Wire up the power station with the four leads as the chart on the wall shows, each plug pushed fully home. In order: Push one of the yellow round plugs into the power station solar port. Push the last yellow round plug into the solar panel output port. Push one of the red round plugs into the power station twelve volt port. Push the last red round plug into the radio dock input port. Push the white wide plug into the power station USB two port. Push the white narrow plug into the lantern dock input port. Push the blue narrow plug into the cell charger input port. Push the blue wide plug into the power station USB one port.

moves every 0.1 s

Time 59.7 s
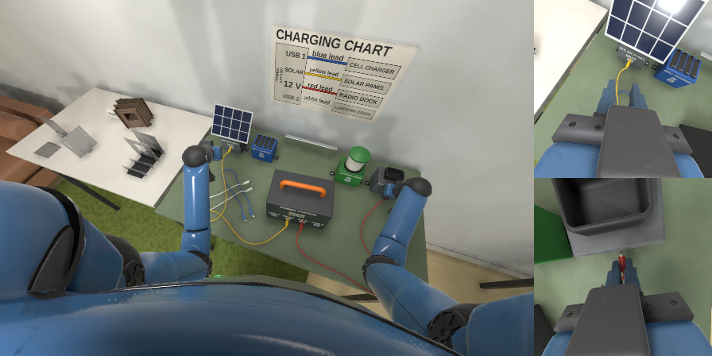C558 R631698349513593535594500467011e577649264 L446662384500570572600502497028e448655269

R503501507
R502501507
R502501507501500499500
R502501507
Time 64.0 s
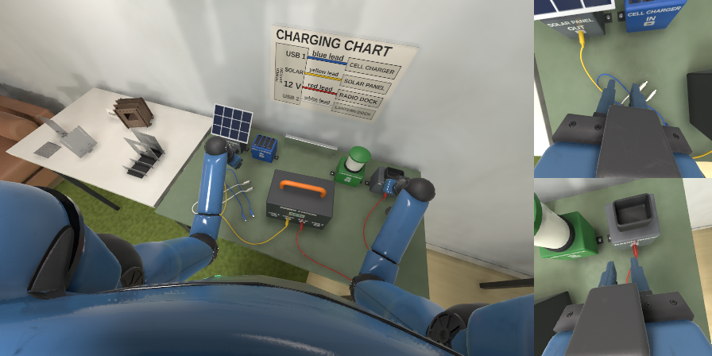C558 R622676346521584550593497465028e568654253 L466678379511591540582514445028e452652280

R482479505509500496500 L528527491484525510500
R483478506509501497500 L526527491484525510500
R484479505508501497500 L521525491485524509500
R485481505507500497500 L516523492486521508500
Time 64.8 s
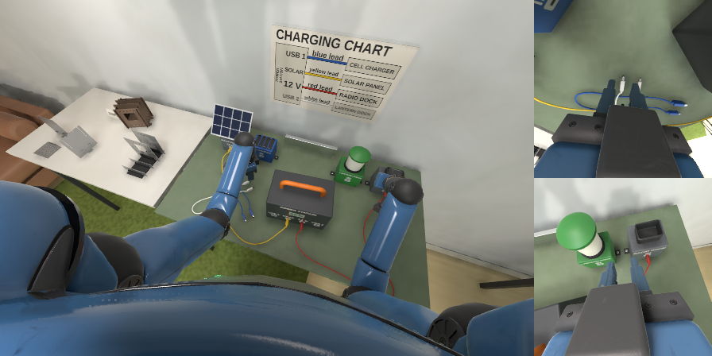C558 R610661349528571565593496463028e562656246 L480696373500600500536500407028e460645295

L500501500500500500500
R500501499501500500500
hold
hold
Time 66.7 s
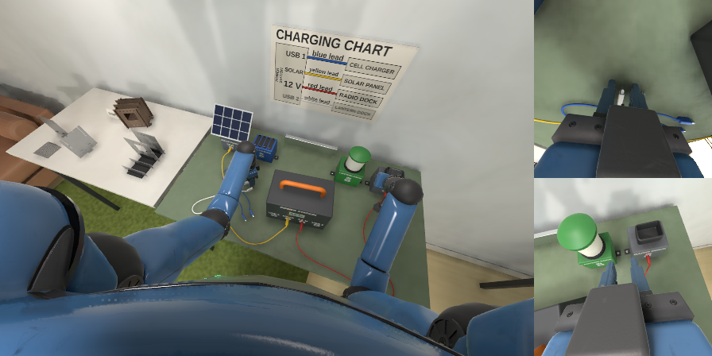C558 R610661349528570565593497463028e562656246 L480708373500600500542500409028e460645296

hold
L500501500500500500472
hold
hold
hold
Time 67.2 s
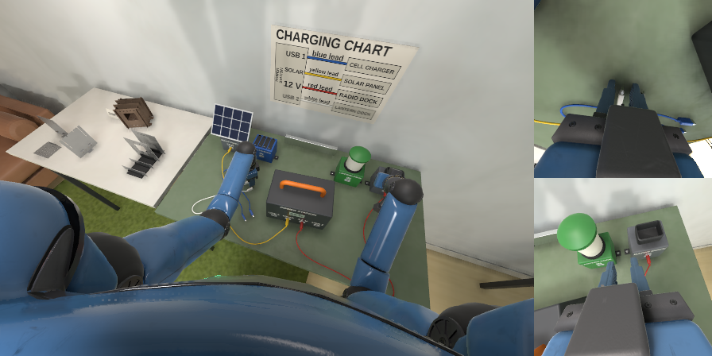C558 R610661350528570565593497463028e562656246 L480708373500600500542500409025e460645296

hold
hold
hold
hold
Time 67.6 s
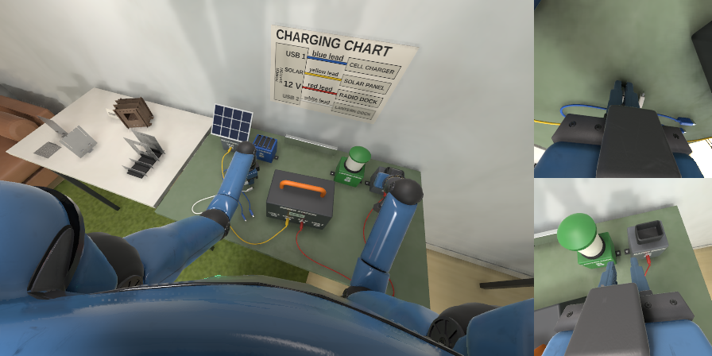C558 R610661350528570565593497463028e562656246 L480708373500600500542500409008e460645296

hold
L500497500
L500493500
L500488500
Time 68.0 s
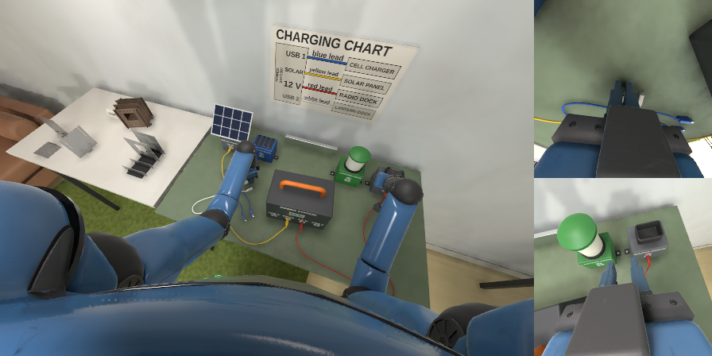C558 R610661349528570565593497463028e562656246 L480707373500600500542500409008e460645295

R498501500500499500500 L500484500
R487498499501498500500 L501485499500498496500
R473494497502496501500 L503488498500496491500
R458489496503494502500 L503487496500494487500
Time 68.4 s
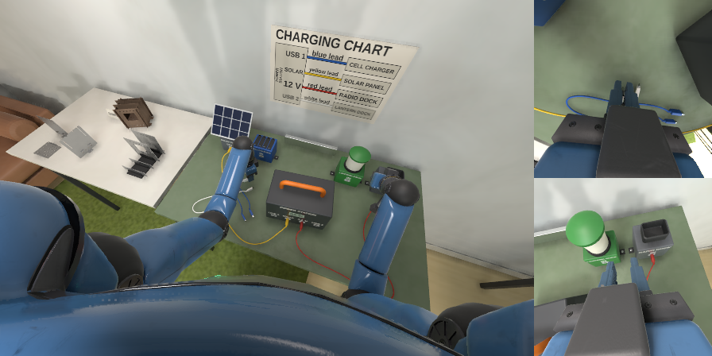C558 R604660349526570567594498466028e560656244 L480700372507600500545497411008e458646294

R447486495505492502500 L505483493500492483500
R442485495505491502500 L506480491499491481500
R440485494505490503500 L506479489499492481500
R439486493505490503500 L507479488499492480500
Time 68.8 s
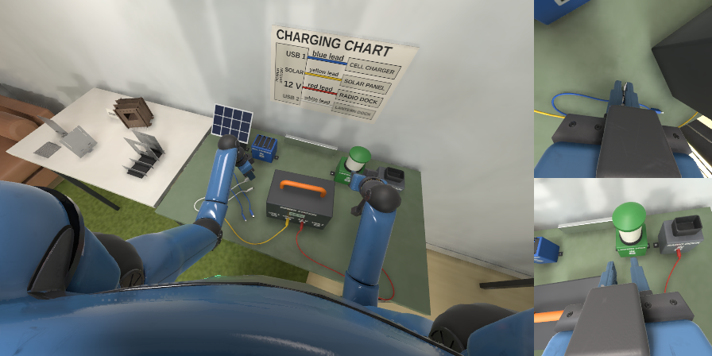C558 R580653347515565574598503478028e556657236 L483691369533594502553484417008e454649289

R438488492505489503500 L508479488499491480500
R438489491505489503500 L507479488499491480500
R437491490505489504500 L506478487500491480500
R437494489505489504500 L506478486500491480500
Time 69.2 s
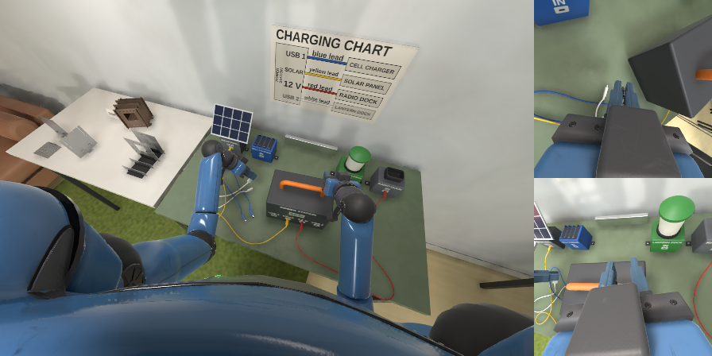C558 R552647343500560580599508494028e556657228 L486681363559580508557466425008e450652280

R437497488504488504500 L506477486499491479500
R437500487504488504500 L506476486499491479500
R437503487504488504500 L505476486499491479500
R437508488503488504500 L505475486499491479500
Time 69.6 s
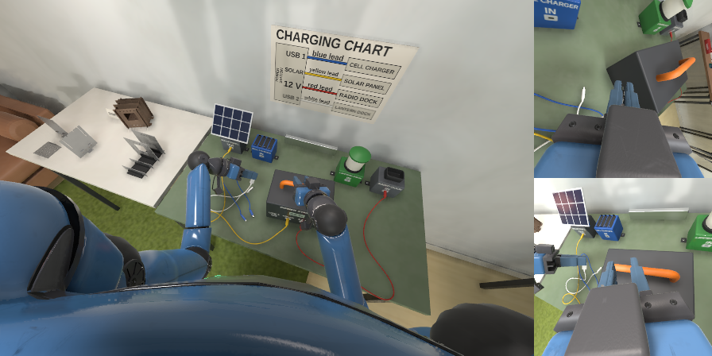C558 R525647337483555582598513512028e559656224 L488670357579559517553448433008e448655269

R438512490503488504500 L505474485499491478500
R441516494503488505500 L504474485499491478500
R448517498503489504500 L503475486499491479500
R461515504502492503500 L503479489499492482500
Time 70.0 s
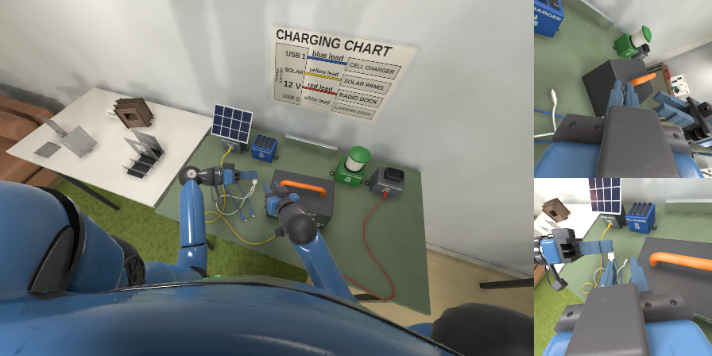C558 R500652334467550580594518528028e561656226 L490658350590532529543432441008e448657256

R474512507502494503500 L502485492499494486500
R487508506 L501492496500497492500
R496504502
hold
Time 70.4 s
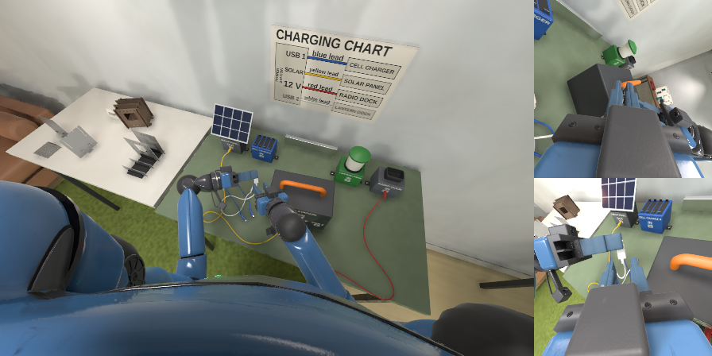C558 R493655336461547579592519533028e559656228 L491653348592520534536426444008e449657250

R500501500
hold
hold
hold
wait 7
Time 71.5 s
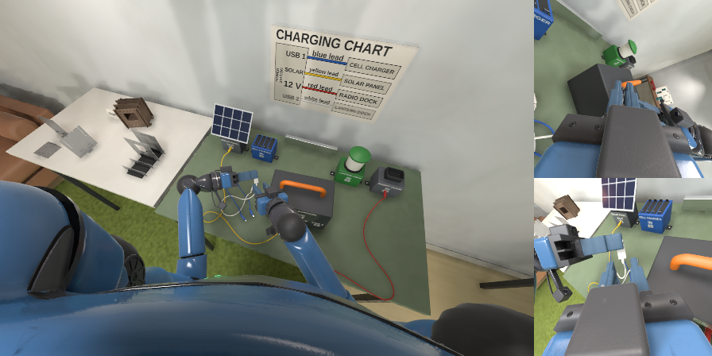C558 R493655336461547579592520533028e559656228 L491653348592520534536426443008e449657251

R499502501
R496505506
R493508512
R493509513
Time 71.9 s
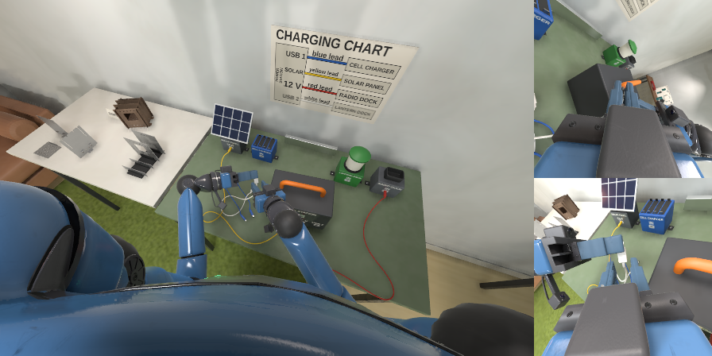C558 R491657340461547579592520533028e557657230 L490653348592520534536426443008e449657251

R494508512
R496506509
R497505506
R498503503
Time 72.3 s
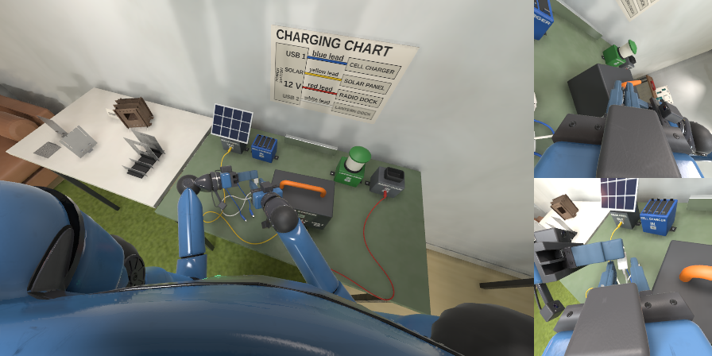C558 R489659343461547579592520533028e555657233 L491653348592520534536426443008e449657250

L500501499
hold
R500501500500500500472
hold
hold
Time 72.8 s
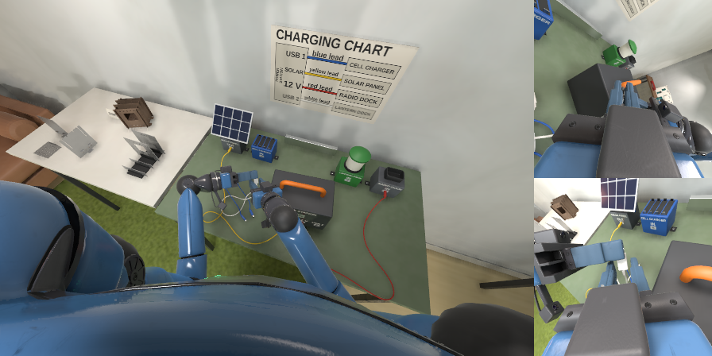C558 R489659343461547579592520533028e555657234 L490653348592520534536426443008e449657250

hold
hold
hold
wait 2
L501501500500500500520
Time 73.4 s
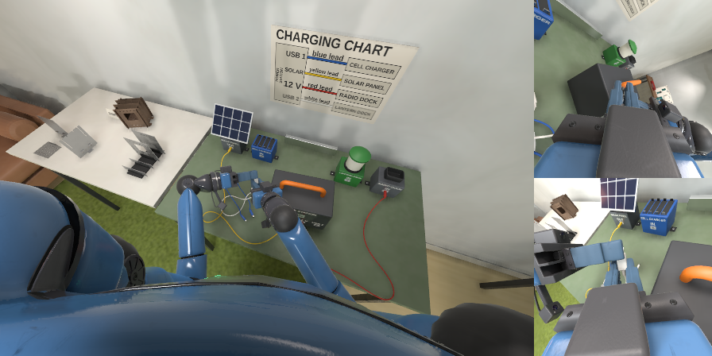C558 R489660343461547579592520533015e555657234 L490653348592520534536426443008e449657250

hold
hold
hold
hold
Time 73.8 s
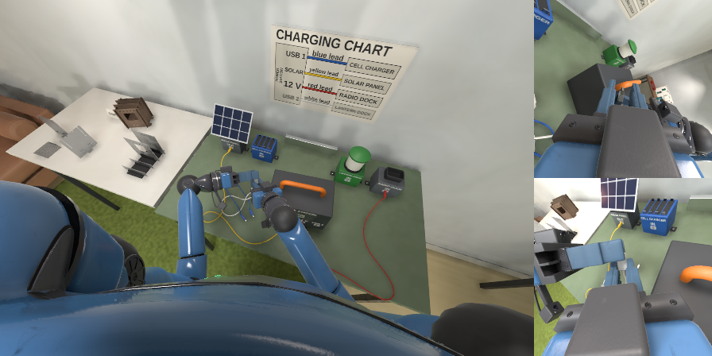C558 R489659343461547579592520533015e555657234 L491653348592520534536426443028e449657250

hold
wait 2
L494500498
L488499496
L483498493
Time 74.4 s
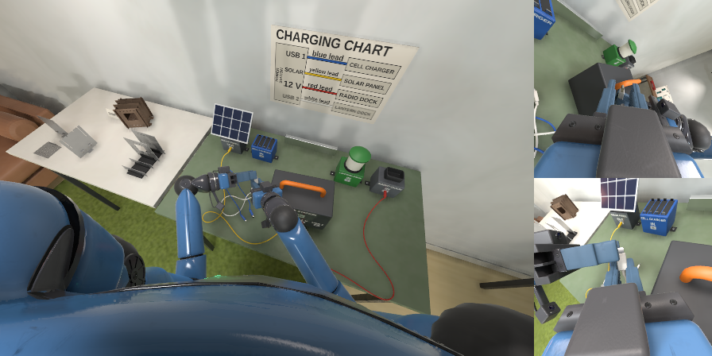C558 R489659343461547579592520533015e555657234 L488652347592520534536426443028e449657250

R501499500500500499500 L480497492
R505488503503501495500 L482498494
R509475506505503491500 L487500497
R512460510507504491500 L491501498500500499500
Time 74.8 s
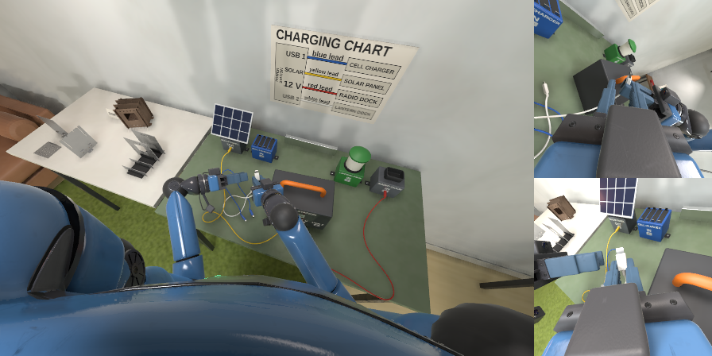C558 R491656344464547581593514533015e554657236 L481651345592520534537426443028e450657250

R513448514509505493500 L493501499
R513442514509505495500 L495501499
R513440511509504497500
R514439505509504499500 L501502501
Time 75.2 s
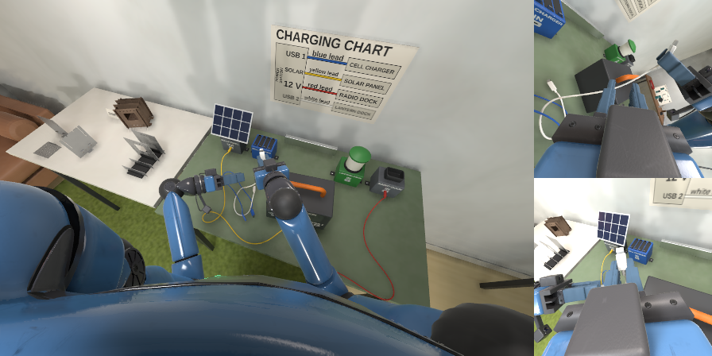C558 R496632350474539588596501528015e548656244 L478651344592519534536426444028e450657250

R515446496506504501500 L505502502
R513485478497504500500 L508502503
R510526463488503498500 L509502503
R509548458484503497500 L509502501
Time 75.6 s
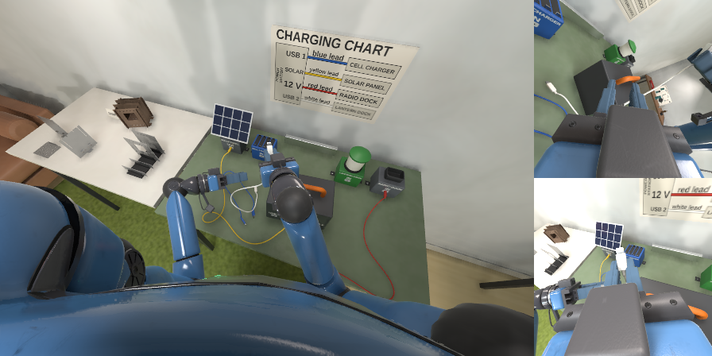C558 R502620341480541589598500522015e547656244 L481652345592519534536426444028e450657250

R510556459482504496500 L507502501
R512559461482505496500 L507502502
R514559462482505497500 L506502503
R518558463481506497500 L506503503
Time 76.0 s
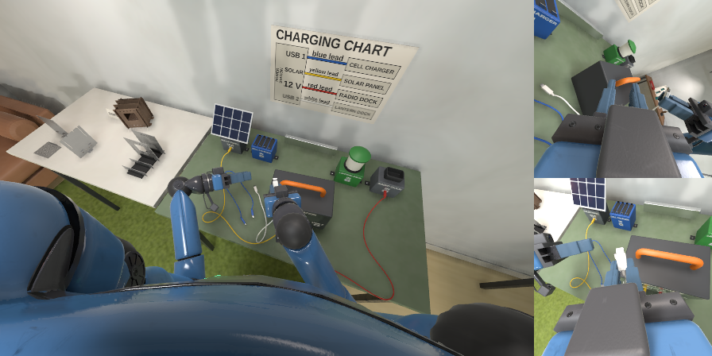C558 R508644324488563577599500515015e557657231 L484652346592519534536426443028e449657250

R522557465481508498500 L507503502
R527556467480511499500 L508502502500500501500
R530555471479513499500 L508502502
R532550478480515500500 L508502502
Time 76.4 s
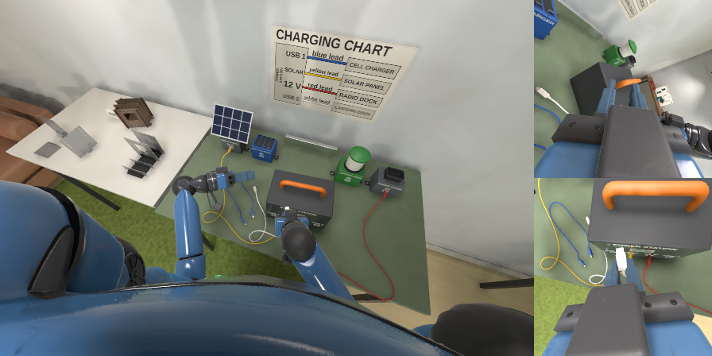C558 R519668310500583555600500499015e565655222 L488653347592520534537426443028e449657250

R532545484482516501500 L508503502
R527534492486515501500 L506502503
R521523498490512501500 L504502502
R511511501495506501500
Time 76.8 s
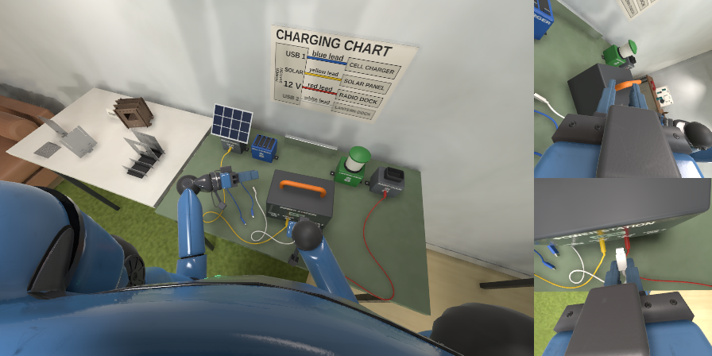C558 R531683306508593535597500477015e563655219 L490653348592520534537426444028e449657250

R503504500 L501501500
R500501500500500500500
R500501500
R503503499
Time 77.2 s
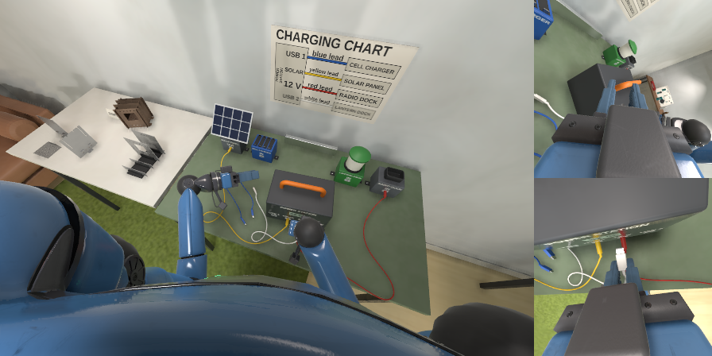C558 R532684306508594533597500476015e563655219 L491653348592520534537426444028e449657250

R515516496
R528529492
R530530493
R525526496
